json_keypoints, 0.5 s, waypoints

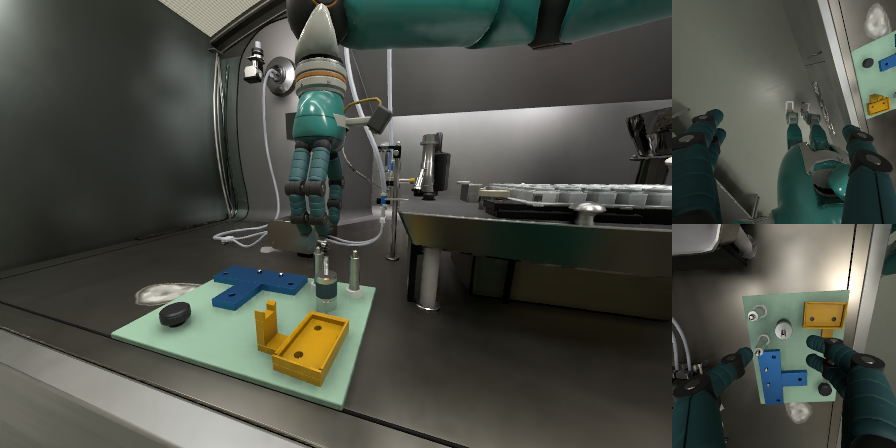R 392 -261 1037, 0 -1 -100, -46 89 0, 59, tips 0 -44 146, 12 32 147, -12 32 147. L 397 189 1249, 0 0 -100, 0 -100 0, 126, tips 0 75 145, 12 -74 147, -12 -74 147. Base. Head -45 12. Camera 174 -66 1091, 69 -69 -21, -71 -71 0
{"right": {"points": [392.9, -260.3, 1156.6, 410.5, -296.2, 1036.8, 374.2, -226.1, 1036.4], "thumb": [0.0, -43.5, 145.9], "index": [11.5, 32.5, 146.9], "middle": [-11.5, 32.5, 146.9]}, "left": {"points": [396.7, 189.1, 1368.7, 397.0, 116.0, 1248.7, 397.2, 262.1, 1248.7], "thumb": [0.0, 75.1, 145.4], "index": [11.5, -74.1, 146.5], "middle": [-11.5, -74.1, 146.5]}, "base": [0.0, 0.0, 0.000], "head": [-0.785, 0.208]}

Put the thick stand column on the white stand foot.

{"right": {"points": [391.7, -260.4, 1130.1, 405.1, -288.8, 1010.2, 376.6, -233.4, 1010.0], "thumb": [0.0, -32.5, 145.9], "index": [11.5, 28.7, 146.9], "middle": [-11.5, 28.7, 146.9]}, "left": {"points": [396.8, 189.1, 1368.8, 397.1, 116.1, 1248.8, 397.3, 262.2, 1248.8]}, "base": [-0.1, 0.1, 0.000]}
